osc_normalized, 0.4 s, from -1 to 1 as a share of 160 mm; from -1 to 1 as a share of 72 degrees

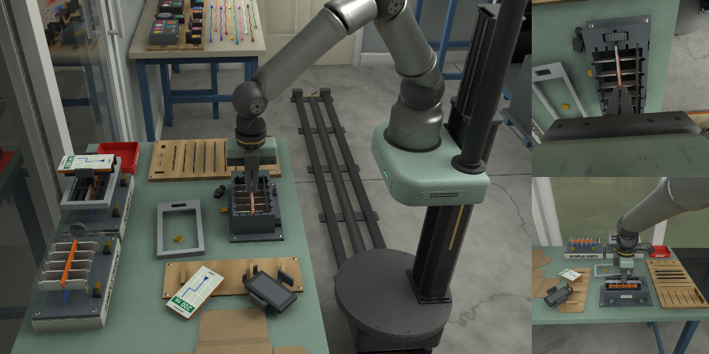R 522 287 935, -1 4 -100, -100 0 1, 2. Base. Camera 571 1276 1674, -7 -81 -58, -100 8 1

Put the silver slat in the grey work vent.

[0.002, -0.013, -0.019, -0.010, 0.001, 0.000, 1.00, 0.000, 0.000, 0.000]
